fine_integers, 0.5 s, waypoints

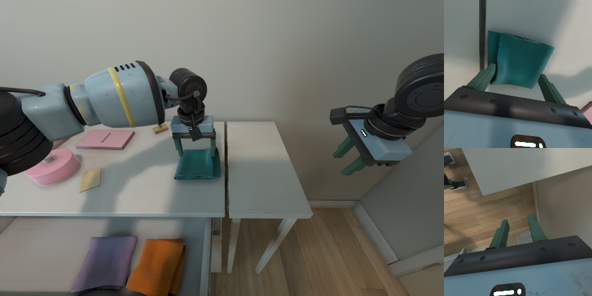R 496 -302 946, 19 1 -98, 98 -2 19, 40. L 596 79 887, 1 0 -100, -1 100 0, 91. Base. Head 0 42. Camera 221 0 1242, 74 0 -67, 0 -100 0
49584,-30155,94644,21402,21081,2101,3969,59618,7891,88702,-166,31353,24,9088,0,0,0,-13,7338

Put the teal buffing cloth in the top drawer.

49601,-30122,94649,21394,21016,2114,3969,59034,11001,88926,-159,30214,-1242,6243,-7,11,0,-17,7343
